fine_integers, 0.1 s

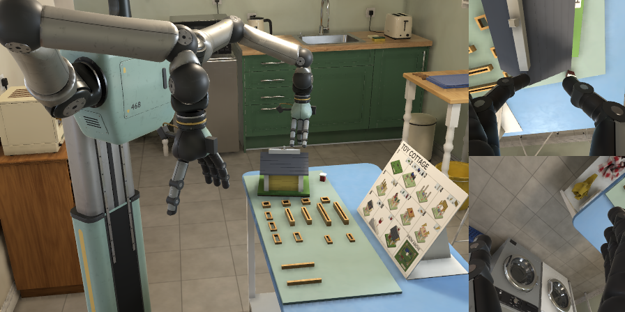R 496 -253 1243, 0 0 -100, 0 100 0, 126, tips 0 -75 145, 23 74 147, 0 74 147, -23 74 147. L 254 671 1011, 2 -7 -100, -38 92 -7, 37, tips 0 27 145, 23 -96 135, 0 -27 146, -23 -95 136. Base. Camera 1115 -977 1722, -54 75 -39, 82 57 -3
49585,-25312,124255,-7,-31410,-2,12610,0,-7531,14509,2303,7364,14674,0,7364,14674,-2303,7364,14674,25376,67121,101051,-5996,30718,-1126,3661,0,2744,14464,2303,-9554,13502,0,-2688,14650,-2303,-9463,13599,0,0,0

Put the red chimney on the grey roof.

49637,-25240,124227,-7,-31409,3,12610,0,-7528,14510,2303,7360,14675,0,7360,14675,-2303,7360,14675,28777,72159,100592,-4533,31017,-974,4036,0,2943,14455,2303,-10184,12984,0,-2826,14645,-2303,-9850,13295,13,-4,-2
